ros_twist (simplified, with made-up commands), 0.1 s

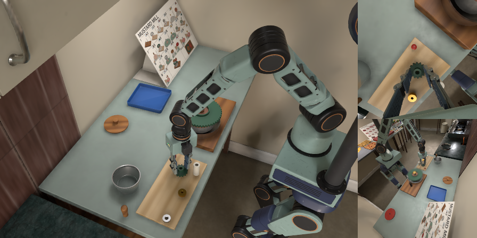R 405 244 42, 1 1 -100, -50 -87 -1, 40. Base. Camera 12 888 1070, 37 -59 -72, -85 -53 0

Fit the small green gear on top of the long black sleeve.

twist: {linear: {x: 0.000, y: 0.000, z: 0.000}, angular: {x: 0.00, y: 0.00, z: 0.00}}
gripper: {position: 0.000}
cmd_vel: {linear: {x: 0.000, y: 0.000}, angular: {z: 0.00}}
